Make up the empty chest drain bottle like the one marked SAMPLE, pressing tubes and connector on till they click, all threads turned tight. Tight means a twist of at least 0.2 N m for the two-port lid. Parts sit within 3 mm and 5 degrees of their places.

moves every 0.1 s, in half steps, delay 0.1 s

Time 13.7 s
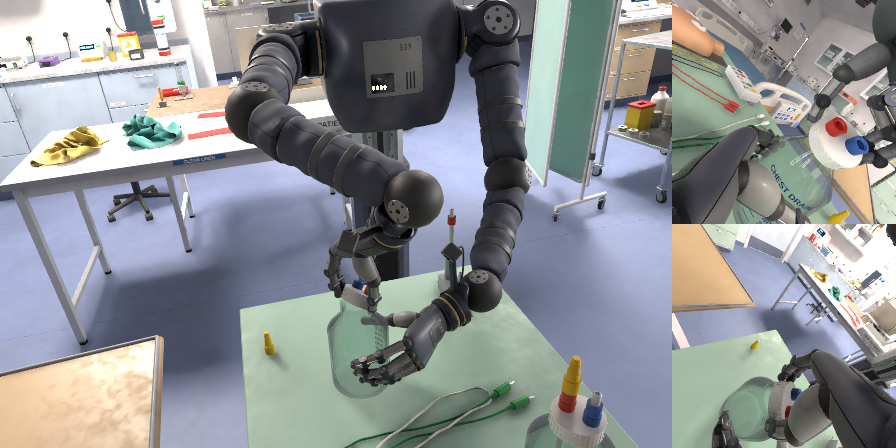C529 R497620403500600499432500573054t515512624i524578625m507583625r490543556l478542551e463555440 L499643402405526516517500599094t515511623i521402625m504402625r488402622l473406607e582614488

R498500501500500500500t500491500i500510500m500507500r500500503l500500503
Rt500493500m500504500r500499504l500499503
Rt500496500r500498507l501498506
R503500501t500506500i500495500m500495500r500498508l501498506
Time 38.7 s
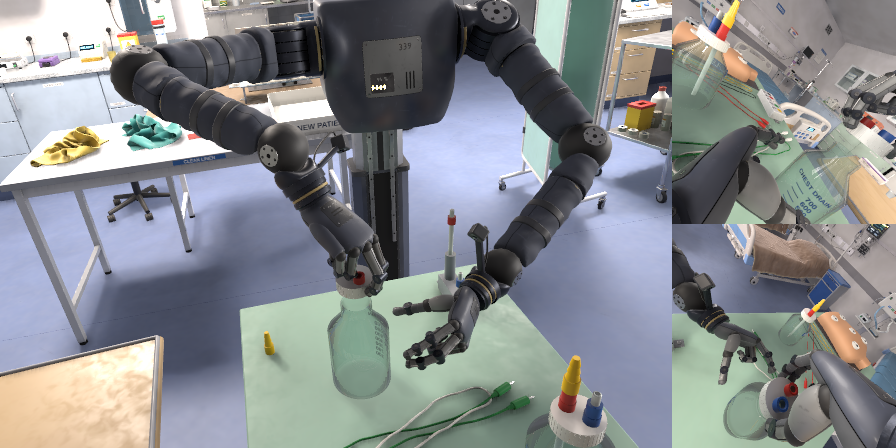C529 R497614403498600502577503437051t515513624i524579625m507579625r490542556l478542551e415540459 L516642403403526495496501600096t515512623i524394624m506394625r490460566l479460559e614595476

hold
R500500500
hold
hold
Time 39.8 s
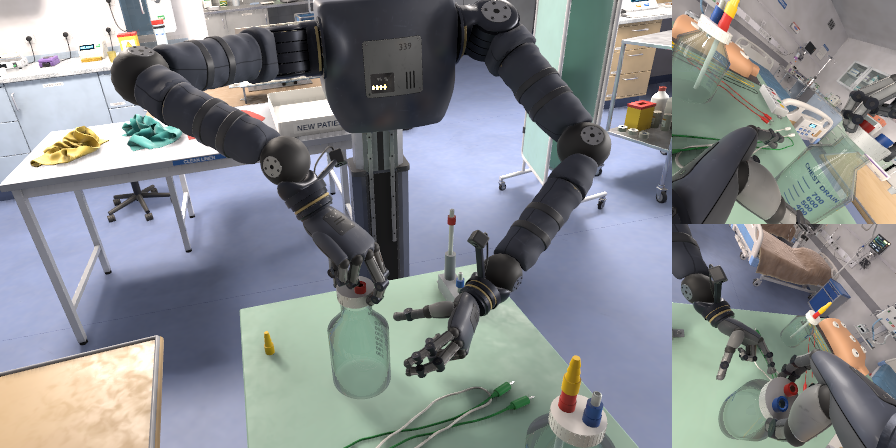C529 R497615404498600500579501438051t515513624i524579625m507580625r490542556l478542551e415540458 L516643403404526496496500600096t515518621i523387621m506389623r490460573l479461561e613594476

Lt500515488i498486488m498484488r497417527l490429532
Lt500507492m499489492r500436503l489422502
Lm500494495r502470492l493447480
Lr501486492l501482487
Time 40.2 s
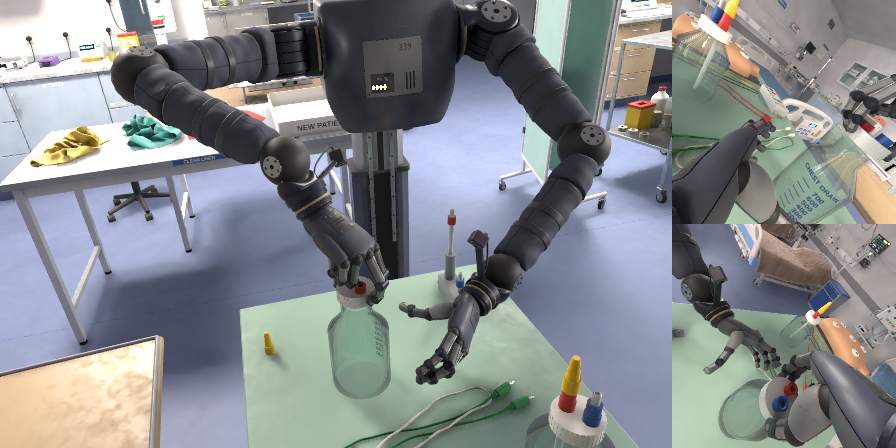C529 R497615404498600500579501438051t515513624i524579625m507580625r490542556l478542551e415540458 L516643403404526496496500600096t515536608i521371608m504372610r487383612l470396601e613594476

L497500499t500498502i500504504m500503503r500497500l504499500
Rt503523496i498489498m499489498 L479500498t500496504i500507505m500505504r500501503
L457500498t500496504i500507505m500505504r500503504l502504504
L442500498t500495504i500507505m500505504r500504504l501504504
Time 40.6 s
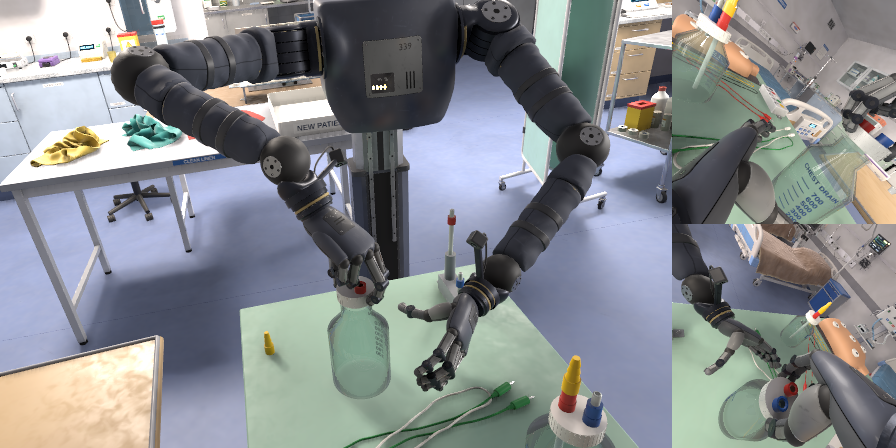C529 R498615404498600500579502438051t516513624i524579625m506579625r490542556l478542551e415540458 L513643403404526496496500600096t515533609i521375611m504374612r488375609l471381590e610596475

L435498497t500496503m500505504r500506504l500504504
L444500497i500504504m500505504r500506504l500504504
L460500499t500497502i500505504m500505504r500506504l500505504
L479500498i500506504m500505504r500505503l500505504
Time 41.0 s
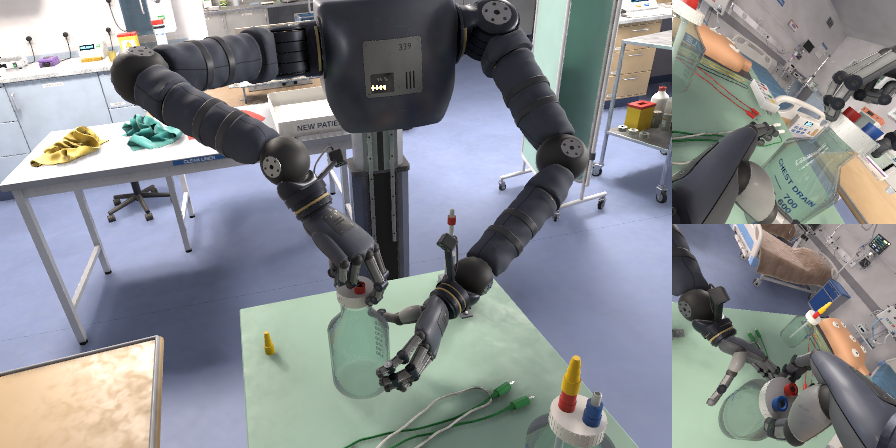C529 R497615404498600500579501438051t517513624i524579625m506579625r490542556l478542551e415540458 L501643402404526496496500600096t515529613i521381616m504380617r488381614l472386595e601600476

Lt500497502i500508505m500505504r500505503l500505503
Rt500523496 L500500500t500497502i500507503m500506503r500505503l500505503
Lt500496503i500507504m500506503r500504503l500505503
Lt500495503i500506503m500506503r500504503l500504503
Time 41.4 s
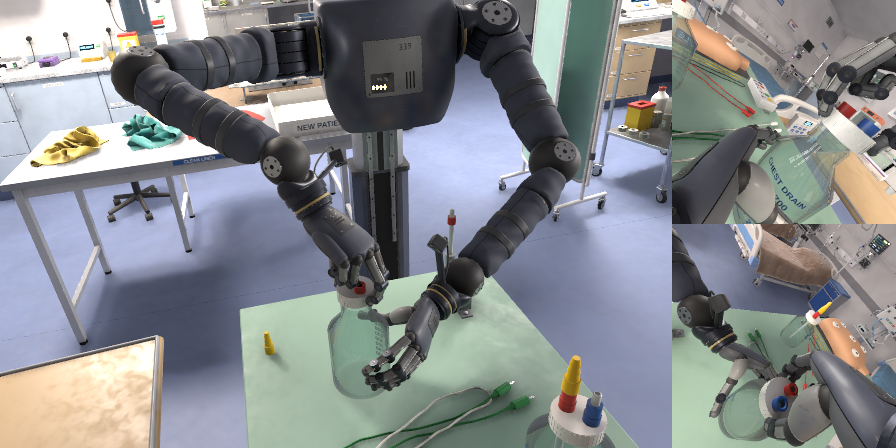C529 R497615404498600500579502438051t516513624i524579625m506579625r490542556l478542551e415540458 L499643402404526496496500600096t515524616i521390622m504387621r488388618l472393600e600601476

Lt500495503r500505503
Lt500496502i500505502m500504502r500506502
Lt500495503m500504502r500506501l500501501
Lt500495503i500503501m500504501r500505500
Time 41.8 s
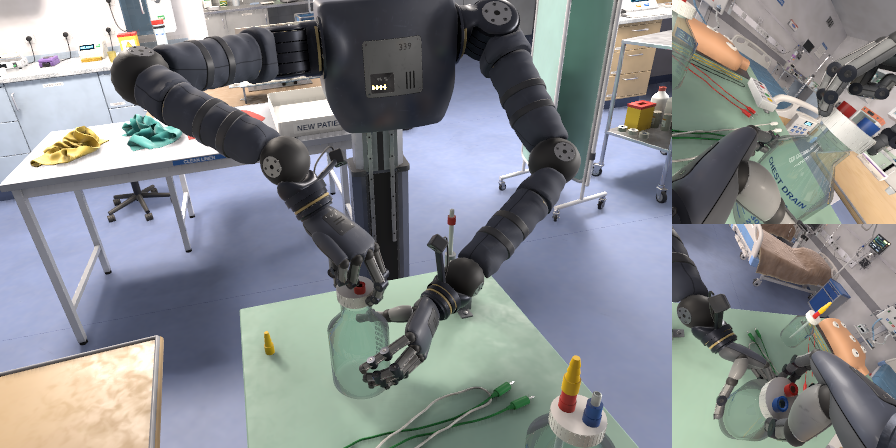C529 R497615404498600500579501438051t516513624i524579625m506579626r490542556l478542551e415540458 L499643402404526496496500600096t515518620i521396625m504392624r488394622l472396602e600601476

Lt500495503i500505501m500504501r500505500l500502501
Lt500494503i500499500m500505500r500505500
Lt501498501m500505500r500505500
Lm500505500r500505500l500499500
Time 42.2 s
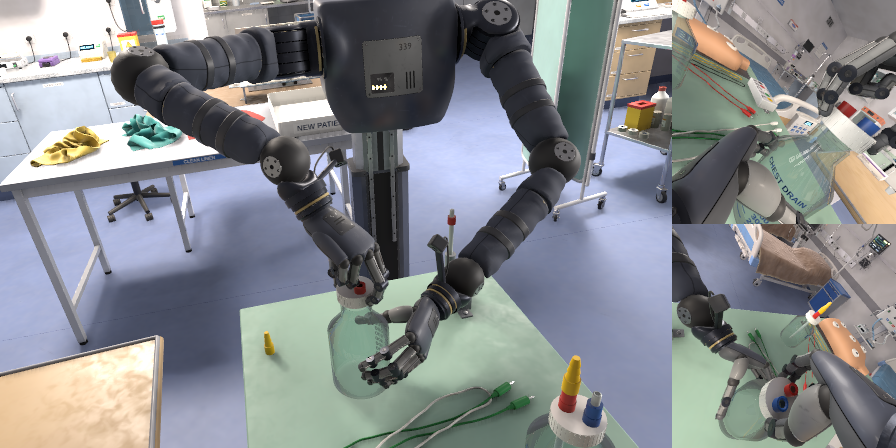C529 R497615404498600500579502438051t516513624i524579625m506579626r490542556l478542551e415540458 L499643402404526496496500600096t515515622i521399625m504397625r488400622l472398604e600601476

Rt500523496m501489498 Lm500505500r499505500
Lt500496501i500503501m500501500r499500500l500501501
R500502500498500501500 Lt500486504i500507502m500501500r500501500l501506503
R499504498498498501500 Lt500478505i500511502m500503500r500502500
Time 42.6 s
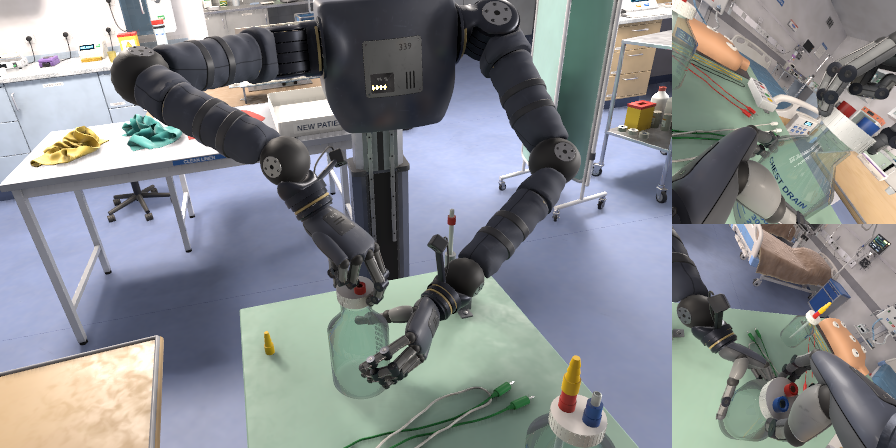C529 R497615404498600500579501438051t515513624i524579625m507580626r490542556l478542551e415540458 L499643402404526496496500600096t515514622i521398625m504401625r487403621l472398604e600601476

R499510498 Lt501476505i500512503m500506501r500504501
R499514498 Lm500507500r500505501
R500516500 Lt500476504i500515502m500511500l500503502
R500514500 Lm500510500r500504500
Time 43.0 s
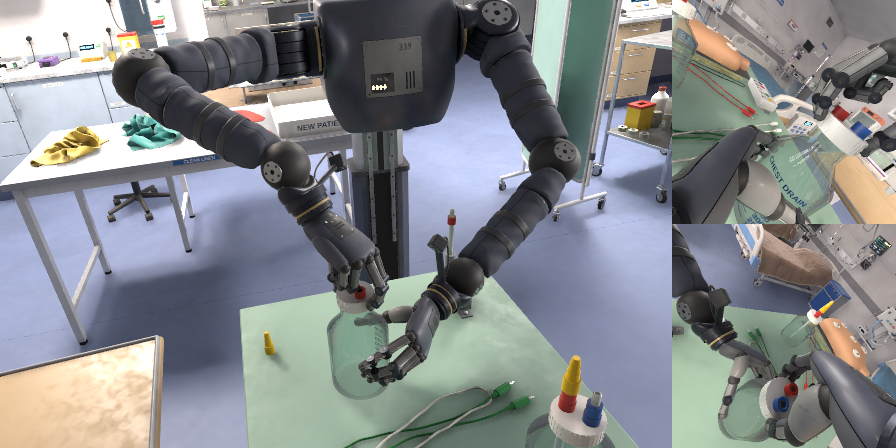C529 R497618403498600499579501439051t515513624i524579625m507580626r490542556l478542551e416541458 L499643402404526496496501600095t515511623i521400626m504401625r487404622l472404606e600601476

R500512500 Li500513501
R500508500
R500504500500510500500
R501502502500522500500
